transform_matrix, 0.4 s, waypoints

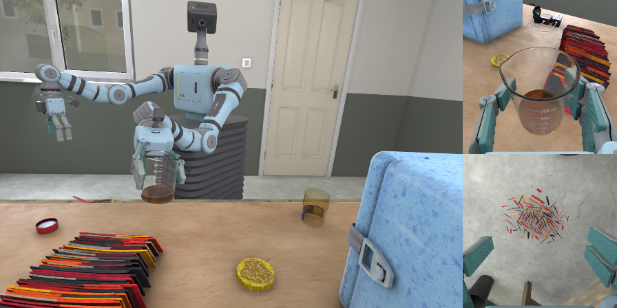R 553 -212 82, 0 0 -100, 0 100 0, 120. L 564 451 129, 42 82 -40, 91 -40 13, 71. Camera 838 848 332, -75 -59 -30, -63 77 5
right matrix: -1.000 0.000 -0.002 0.553 0.000 1.000 0.001 -0.212 0.002 0.001 -1.000 0.082; gripper: 0.120
left matrix: 0.052 0.908 0.416 0.564 0.421 -0.397 0.815 0.451 0.905 0.133 -0.403 0.129; gripper: 0.071

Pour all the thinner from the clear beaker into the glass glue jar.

right matrix: -1.000 0.001 -0.002 0.553 0.001 1.000 -0.001 -0.212 0.002 -0.001 -1.000 0.082
left matrix: -0.163 0.913 0.374 0.502 0.466 -0.263 0.845 0.534 0.870 0.312 -0.383 0.139; gripper: 0.061
